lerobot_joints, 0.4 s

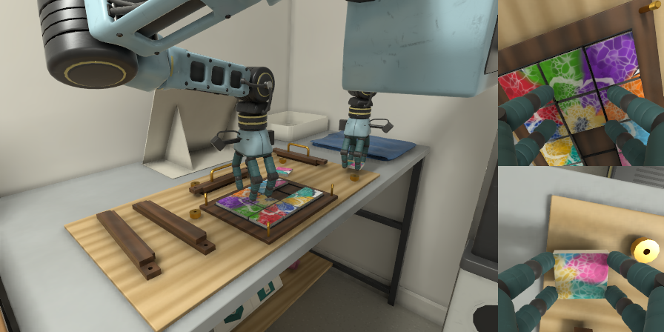R joints 19 90 -62 132 -121 60 130, 274 -329 41, 0 0 -100, -18 98 0, 44, tips 19 -30 131, 19 31 131, -19 31 131, -19 -30 131. L joints 70 31 -101 117 -116 79 71, 331 54 67, 0 -1 -100, 94 -33 0, 47, tips 19 31 131, 19 -32 131, -19 -32 131, -19 32 131. Torso joints 759. Base. Camera -76 490 332, 65 -68 -34, -72 -69 -1
{"right_j1.pos": 19.2, "right_j2.pos": 89.8, "right_j3.pos": -61.5, "right_j4.pos": 131.9, "right_j5.pos": -121.5, "right_j6.pos": 60.2, "right_j7.pos": 130.1, "right_grip.pos": 40, "right_thumb_x.pos": 18.5, "right_thumb_y.pos": -30.1, "right_thumb_z.pos": 130.8, "right_index_x.pos": 18.6, "right_index_y.pos": 30.5, "right_index_z.pos": 130.9, "right_middle_x.pos": -18.6, "right_middle_y.pos": 30.5, "right_middle_z.pos": 130.9, "right_ring_x.pos": -18.6, "right_ring_y.pos": -30.1, "right_ring_z.pos": 130.6, "left_j1.pos": 69.9, "left_j2.pos": 31.0, "left_j3.pos": -101.3, "left_j4.pos": 116.7, "left_j5.pos": -115.6, "left_j6.pos": 78.8, "left_j7.pos": 70.7, "left_grip.pos": 42, "left_thumb_x.pos": 18.5, "left_thumb_y.pos": 30.9, "left_thumb_z.pos": 131.4, "left_index_x.pos": 18.6, "left_index_y.pos": -31.9, "left_index_z.pos": 131.0, "left_middle_x.pos": -18.6, "left_middle_y.pos": -31.9, "left_middle_z.pos": 131.0, "left_ring_x.pos": -18.6, "left_ring_y.pos": 31.5, "left_ring_z.pos": 131.0, "t1.pos": 759.0, "forward.pos": 0.0, "left.pos": 0.0, "turn_left.pos": 0.0}

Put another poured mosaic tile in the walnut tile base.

{"right_j1.pos": 24.5, "right_j2.pos": 73.9, "right_j3.pos": -60.4, "right_j4.pos": 135.5, "right_j5.pos": -125.9, "right_j6.pos": 78.0, "right_j7.pos": 97.5, "right_grip.pos": 26, "right_thumb_x.pos": 18.5, "right_thumb_y.pos": -17.9, "right_thumb_z.pos": 128.3, "right_index_x.pos": 18.6, "right_index_y.pos": 10.0, "right_index_z.pos": 126.1, "right_middle_x.pos": -18.6, "right_middle_y.pos": 10.8, "right_middle_z.pos": 126.2, "right_ring_x.pos": -18.6, "right_ring_y.pos": -10.6, "right_ring_z.pos": 125.9, "left_j1.pos": 77.4, "left_j2.pos": 46.9, "left_j3.pos": -103.3, "left_j4.pos": 110.5, "left_j5.pos": -107.0, "left_j6.pos": 72.2, "left_j7.pos": 10.8, "left_grip.pos": 31, "left_thumb_x.pos": 18.5, "left_thumb_y.pos": 24.3, "left_thumb_z.pos": 130.2, "left_index_x.pos": 18.6, "left_index_y.pos": -23.5, "left_index_z.pos": 129.9, "left_middle_x.pos": -18.6, "left_middle_y.pos": -23.5, "left_middle_z.pos": 129.9, "left_ring_x.pos": -18.6, "left_ring_y.pos": 23.1, "left_ring_z.pos": 129.8, "t1.pos": 759.1, "forward.pos": -0.1, "left.pos": -0.1, "turn_left.pos": 0.0}
